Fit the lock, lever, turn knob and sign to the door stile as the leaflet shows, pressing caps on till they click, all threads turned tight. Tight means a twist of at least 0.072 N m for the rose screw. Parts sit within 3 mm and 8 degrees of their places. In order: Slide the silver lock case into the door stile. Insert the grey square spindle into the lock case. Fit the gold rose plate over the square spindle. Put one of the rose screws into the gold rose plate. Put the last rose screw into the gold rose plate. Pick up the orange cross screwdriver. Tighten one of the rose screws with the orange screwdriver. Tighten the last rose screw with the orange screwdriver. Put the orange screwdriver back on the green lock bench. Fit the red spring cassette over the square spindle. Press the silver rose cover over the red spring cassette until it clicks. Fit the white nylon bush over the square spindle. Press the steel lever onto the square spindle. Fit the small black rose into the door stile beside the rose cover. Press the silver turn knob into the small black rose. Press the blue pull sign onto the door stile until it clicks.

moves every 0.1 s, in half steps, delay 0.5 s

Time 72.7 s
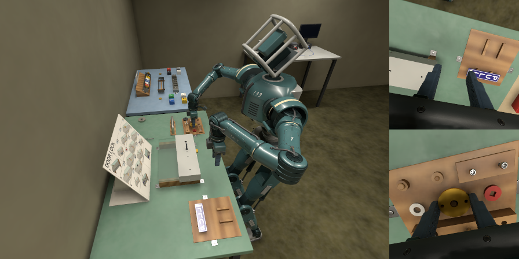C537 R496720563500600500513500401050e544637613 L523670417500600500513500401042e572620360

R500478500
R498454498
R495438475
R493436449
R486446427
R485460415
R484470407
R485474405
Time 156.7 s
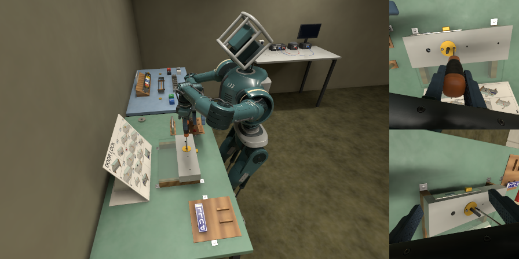C537 R505683509506585448540450423110e493653609 L488661470499600501470501405028e522599402

L498506500496610499500e494510499
L501506496498610502500
L501506496498610502500
L498506500496610499500e492514501
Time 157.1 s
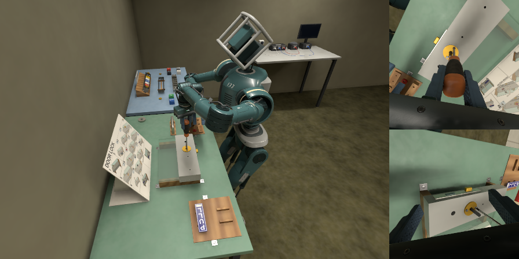C537 R505683509506585448540450423110e493653609 L488661470499600501410500457028e521603401

L496506499496610499500
L501506496498612502500e498512500
L500506498498610502500
L498506498498610502500
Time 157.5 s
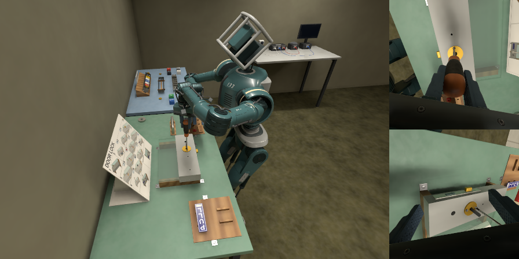C537 R505683509506585448540450423110e493653609 L488661470500600501404500527028e520606401

L496506499496610499500e494510501
L498506498498610502500
L498506498498610502500
L500506498498602502500e498508500
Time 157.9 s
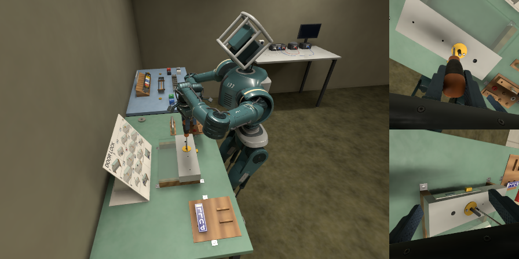C537 R505684509506585448540450423110e493653609 L488661470500600501465499594028e519609401

L500506498498564502500
L500506500498524502500
L496506499498506500500
hold
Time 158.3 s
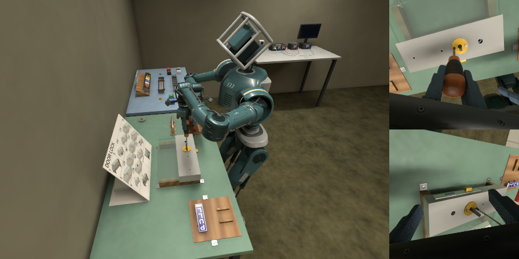C537 R505683509506585448540450423110e493653609 L488661470500600501544499590028e518611401

hold
L500500498
L501494496500492502500
L500492498500450502500
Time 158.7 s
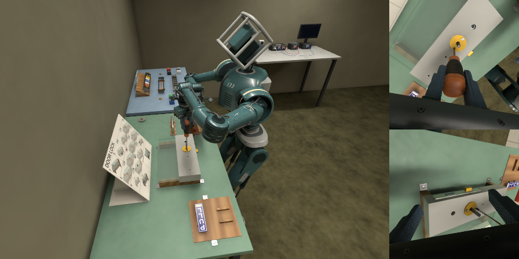C537 R505683509506585448540450423110e493653609 L488661470500600500581500559028e518612401

L500494502498408502500
L500498500500388500500e501484504
L500500498502384500500
L500500498502384500500e506484501
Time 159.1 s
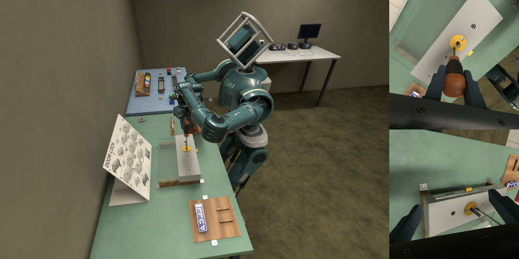C537 R505683509506585448540450423110e493653609 L488661470500600500582499558028e518613401

L500500502500384500500
L500500502500382500500
L500500498502382500500e506484501
L500500498502384500500
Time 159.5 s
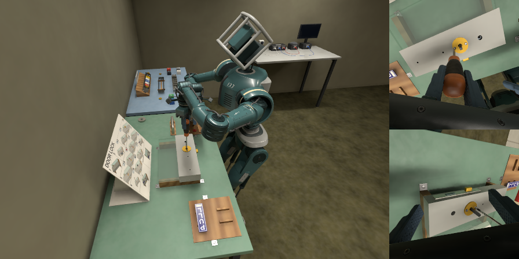C537 R505683509506585448540450423110e493653609 L488660470500600500547500588028e518610401

L500500502500384500500
L500500502500384500500e504482503
L502498498502384500500
L502498498502382500500
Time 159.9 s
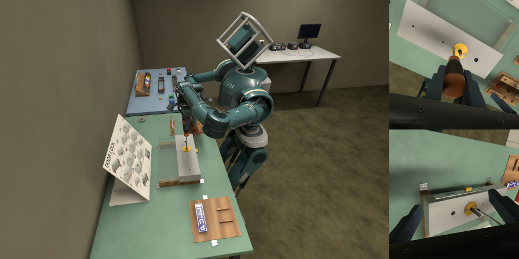C537 R505683509506585448540450423110e493653609 L488660470500600500451500587028e519608401

L500500502500382500500e503482504
L500500502500384500500
L502500500502384500500e508480503
L502500498502382500500
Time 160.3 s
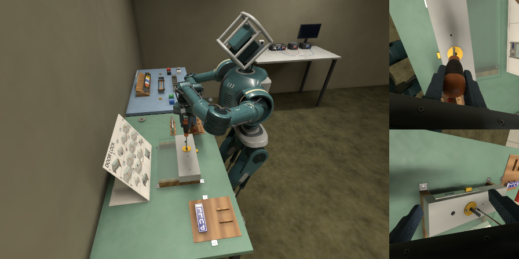C537 R505683509506585448540450423110e493653609 L488660470500600500402500519028e520604401

L500498502500382500500
L499500504500384500500e503480508
L500500500502384500500
L500500498502384500500e510478503
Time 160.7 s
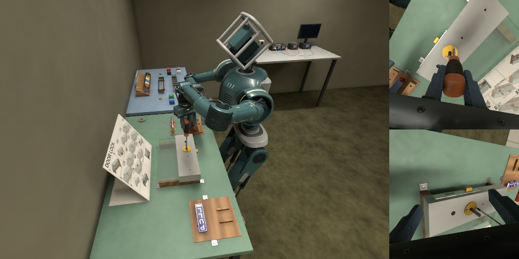C537 R505684509506585448540450423110e493654609 L488660470500600500423499436028e521601402

L500500502500390500500
L500498502500432500500
L500498500500476500500
hold
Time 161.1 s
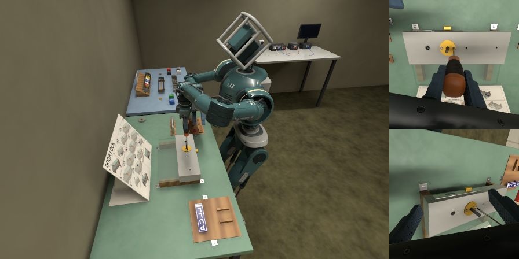C537 R505684509506585448540450423110e493653609 L488660470500600500501500400028e522596403

L500500500
L498500500500500500500
hold
L498500500
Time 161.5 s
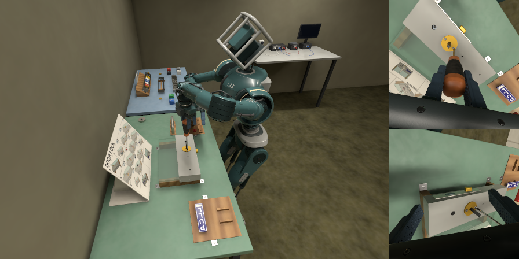C537 R505683509506585448540450423110e493653609 L488660470500600500567500426028e524593404

L498506500
L498512500500508500500
L500510500500548500500
L498508498500592500500e495516495
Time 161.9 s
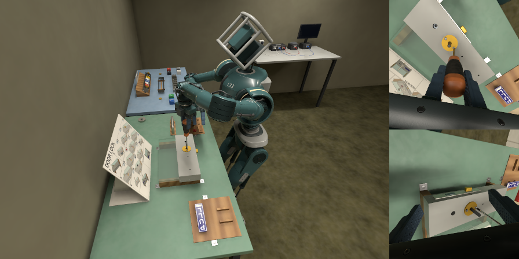C537 R505683509506585448540450423110e493653609 L488660470500600500569500427028e524593404

L498508498500614500500e497518494
L502508500498616502500e495520493
L502508500498618502500e493522495
L498508498498618500500e495520493
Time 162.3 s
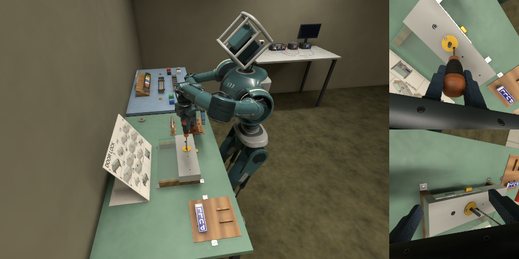C537 R505683509506585448540450423110e493653609 L488661470500600500563500423028e523593404

L498508498498618500500e495520493
L498508498498618500500e495520493
L496508497498618500500e495518495
L497508496498618500500e497518494
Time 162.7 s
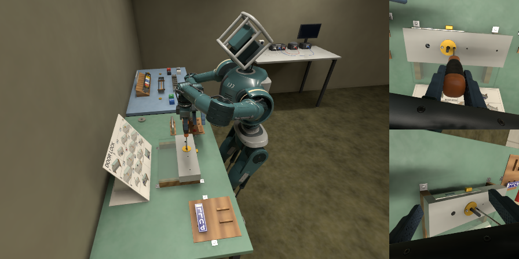C537 R505683509506585448540450423110e493653609 L488661470499600500486500401028e522597403

L499508496498618502500e497518496
L498508498498618502500e494518497
L496508497498618502500e497514496
L496508497498618502500
